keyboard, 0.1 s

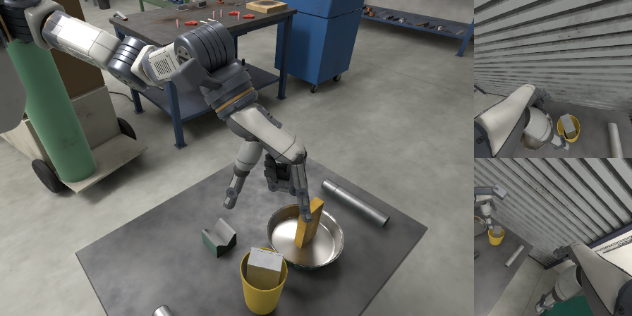R -257 143 204, 0 100 0, 66 0 -75, 96, tips 15 -12 123, 21 106 124, 4 106 125, -13 107 122, -28 104 102. L 41 309 270, -8 93 -36, -97 1 24, 64, tips 15 7 124, 15 -99 126, 6 -43 74, -10 -40 66, -21 -39 59. Camera 529, -1 64 77, 100 1 0

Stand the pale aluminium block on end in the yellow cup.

L> a1 r8 w12 i1 x1
